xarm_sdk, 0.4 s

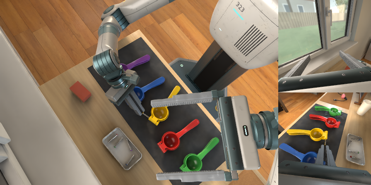R 531 -16 31, -17 61 -78, 96 27 0, 8. L 637 115 443, 79 -54 -30, -55 -83 5, 128. Camera 746 114 876, -29 -21 -93, -79 60 11
right.set_servo_cartesian([531.2, -15.8, 30.8, 179.8, -39.2, 105.8])
right.set_gripper_position(52)
left.set_servo_cartesian([636.8, 115.2, 443.1, 170.1, -72.3, -23.9])
left.set_gripper_position(850)

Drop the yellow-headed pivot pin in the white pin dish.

right.set_servo_cartesian([535.2, -38.7, 30.8, 179.8, -39.2, 104.8])
right.set_gripper_position(39)
left.set_servo_cartesian([636.8, 115.0, 443.0, 170.3, -72.3, -24.0])
